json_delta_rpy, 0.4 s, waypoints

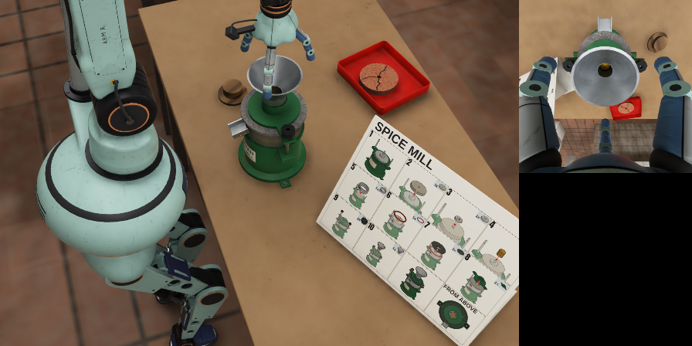R 295 0 315, 1 0 -100, 51 86 1, 142, tips 0 -82 146, 71 41 147, -71 41 146. Base. Camera -63 -894 1275, 20 54 -82, 94 -34 0

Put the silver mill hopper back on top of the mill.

{"arm": {"position": {"x": -44.3, "y": -0.8, "z": 51.3}, "index": {"index_x": 0.3, "index_y": -0.1, "index_z": 0.4}, "middle": {"middle_x": -0.1, "middle_y": -0.1, "middle_z": -0.1}}, "base": {"forward": -0.1, "left": 0.1, "turn_left": 0.0}}
